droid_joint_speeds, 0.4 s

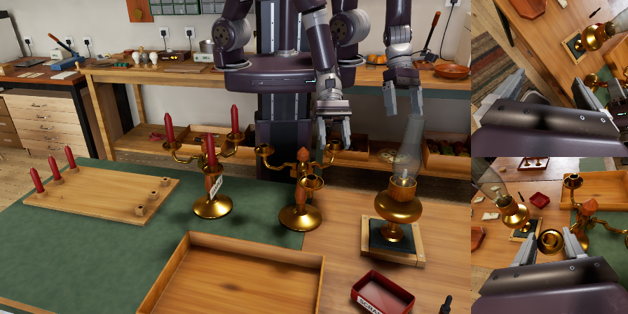R joints -58 24 53 86 -109 48 -22, 422 99 203, 82 -1 -57, 1 -100 3, 51. L joints 44 -14 53 132 -48 -28 -144, 300 314 235, 55 5 -83, 43 -87 24, 94. Torso joints 864. Base. Camera 1247 -93 633, -87 -8 -49, -6 100 -5

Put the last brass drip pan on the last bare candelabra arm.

[0.01, 0.00, -0.01, 0.00, 0.01, -0.02, -0.01, 0.30, 0.00, 0.00, 0.00, 0.00, 0.00, 0.00, 0.00, 0.00, 0.000, 0.000, 0.000, 0.000]
